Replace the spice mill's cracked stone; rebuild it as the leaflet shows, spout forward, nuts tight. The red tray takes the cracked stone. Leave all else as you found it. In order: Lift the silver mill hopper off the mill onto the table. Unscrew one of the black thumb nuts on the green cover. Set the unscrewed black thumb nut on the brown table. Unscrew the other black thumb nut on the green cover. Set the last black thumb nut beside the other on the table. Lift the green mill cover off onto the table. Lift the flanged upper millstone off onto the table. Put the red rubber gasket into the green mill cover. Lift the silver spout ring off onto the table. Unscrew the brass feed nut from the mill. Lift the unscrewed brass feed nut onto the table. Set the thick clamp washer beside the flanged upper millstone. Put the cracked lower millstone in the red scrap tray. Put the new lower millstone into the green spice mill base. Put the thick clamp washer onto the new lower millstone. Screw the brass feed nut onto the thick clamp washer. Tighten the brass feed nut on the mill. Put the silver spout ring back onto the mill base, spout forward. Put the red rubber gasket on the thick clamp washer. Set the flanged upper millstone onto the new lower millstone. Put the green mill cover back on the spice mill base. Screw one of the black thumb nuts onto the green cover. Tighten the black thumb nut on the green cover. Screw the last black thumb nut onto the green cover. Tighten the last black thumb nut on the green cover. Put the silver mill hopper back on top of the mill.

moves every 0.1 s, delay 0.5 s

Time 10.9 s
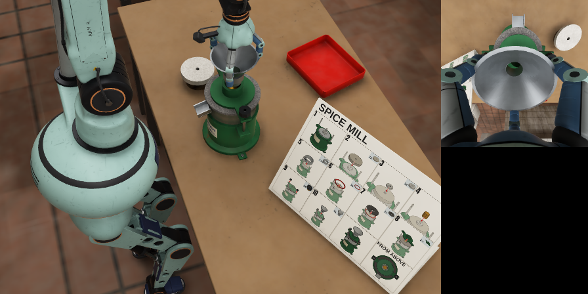C555 R506745481500600501521499598098t500437647i548527646m454526646e432643462

R498519450
R498522452499500500500
R499526454
R499530457
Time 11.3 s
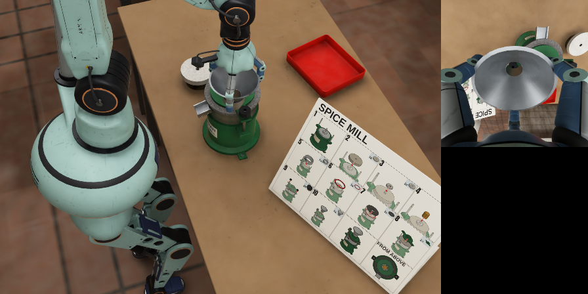C555 R506745459500600502521498598098t500437647i548527646m454526646e428643465

R498535461
R498540465
R499543471
R499547475m512490500
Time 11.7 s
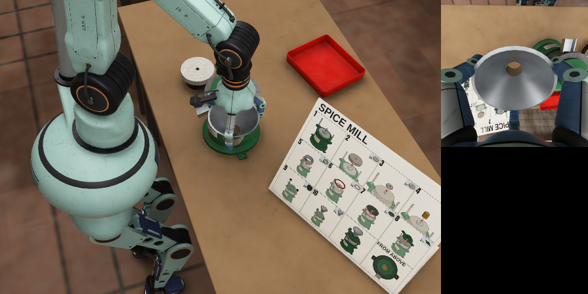C555 R505753438500600502521498598098t500437647i548526646m453526646e436644467

R499550481
R499550488
R499546494
R499541497
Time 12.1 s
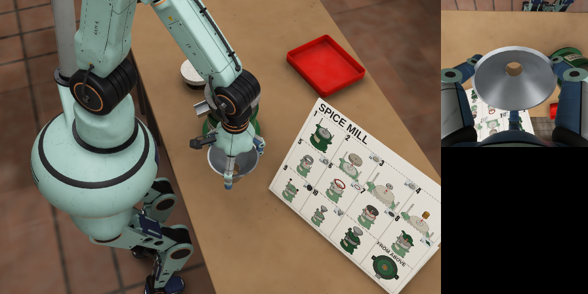C555 R504769421500600502521498598098t500437647i548526646m453526646e452646459

R499530499t500511501i488489500
R499519500
R499512501
R500509501
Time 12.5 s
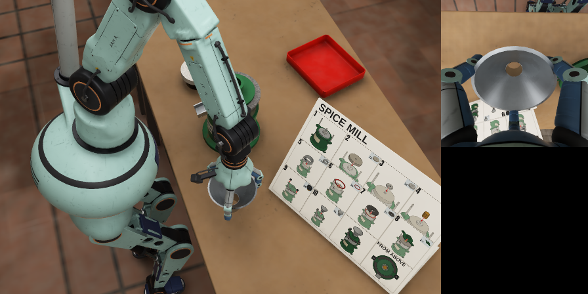C555 R504791414500600502521498598098t500437647i548526646m453525646e469653446

R500505500
hold
Ri487492500m512490500
hold
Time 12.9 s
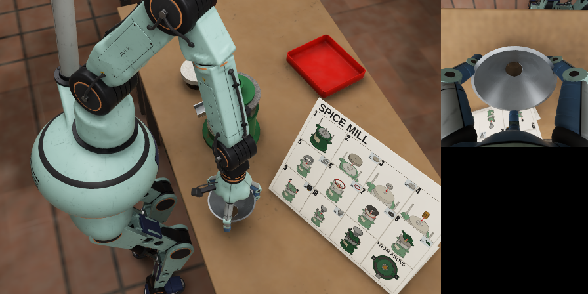C555 R504803414500600501521499598098t500436647i548525646m453525646e479660439

R500501500t500508501i490494501m509492501
Rt500503500i497498500m503498500
Rt500499500i501500500m500501500
Rt500497500i503501500m498502500
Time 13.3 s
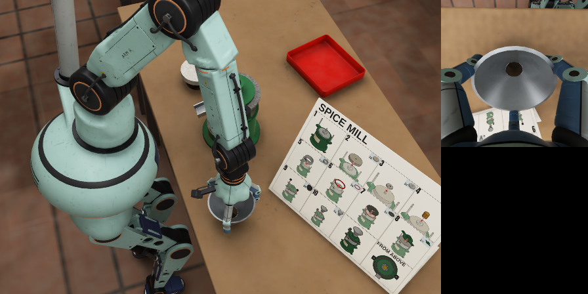C555 R504804414500600501521499598098t500436647i548524646m453525646e481662438

Rt500496500i504502500m497502500
Rt500487499i516511500m484510500
Rt500483499i525518498m474517498
Rt500488500i518513499m480513499
Ri506505500m493505500
Rt500501501
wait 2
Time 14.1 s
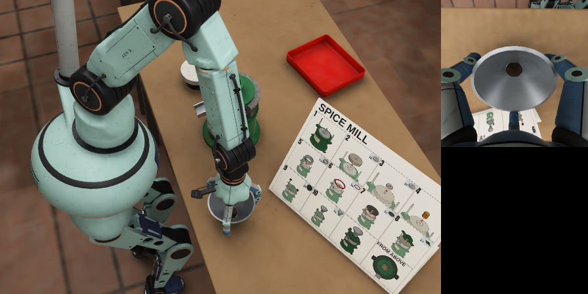C555 R504805414500600501521499598115t500429646i556529646m446530646e481662438

hold
Ri499500500
Rm501500500
R500499500
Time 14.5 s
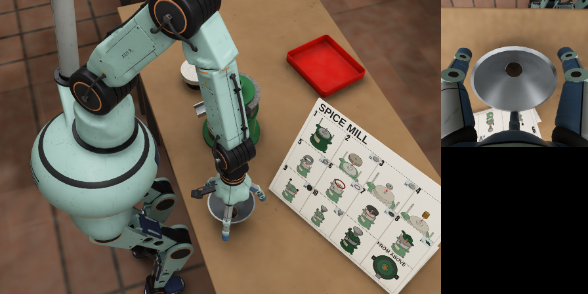C555 R504805414500600501521499598142t500417646i572541646m428542646e481662438

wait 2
R500499500
R500492500
R500485500
R500478500
R500475500
R500480500
